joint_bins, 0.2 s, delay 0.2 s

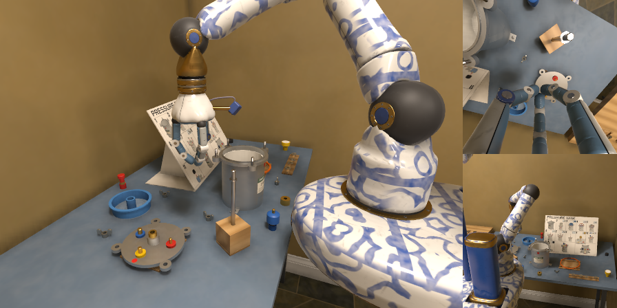R joints -128 -38 -107 115 -42 61 -39, 457 32 214, 0 1 -100, 17 99 1, 4, tips 0 -10 146, 8 5 147, -9 5 146. Torso joints 582. Base. Camera 200 533 453, 30 -88 -38, -95 -32 0

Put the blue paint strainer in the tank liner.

111 110 112 106 116 132 125 43 128 119 128 137 133 128 120 132 128 128 128 128 128
